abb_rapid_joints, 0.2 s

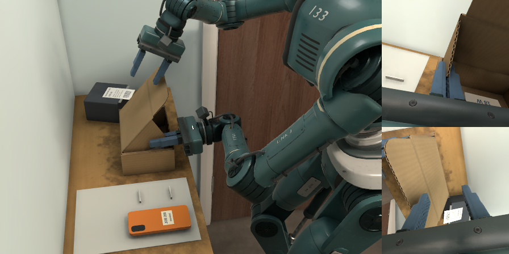R joints 56 35 -53 116 48 -97 -42, 492 -125 1005, 46 11 -88, 86 19 47, 54. L joints 36 -1 -94 76 -46 -99 106, 467 -34 858, 97 25 -7, 25 -97 3, 2. Torso joints 432. Base. Camera 322 872 1571, 4 -81 -59, -100 -5 0
T_ROB_R: MoveAbsJ [55.7,35.2,-52.8,116.0,47.7,-96.7,-41.7], vmax, fine, tool0;
T_ROB_R: g_MoveTo 54.2;
T_ROB_L: MoveAbsJ [36.2,-1.4,-94.4,75.5,-46.3,-98.8,105.6], vmax, fine, tool0;
T_ROB_L: g_MoveTo 2.1;
Set_torso [431.6];
Set_base [0.0,0.0,0.0];

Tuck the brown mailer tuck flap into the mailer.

T_ROB_R: MoveAbsJ [54.8,35.4,-53.4,116.9,46.9,-96.4,-41.0], vmax, fine, tool0;
T_ROB_L: MoveAbsJ [36.2,-1.5,-94.2,75.4,-45.9,-98.8,105.4], vmax, fine, tool0;
T_ROB_L: g_MoveTo 0.3;
Set_base [-0.2,0.0,0.0];
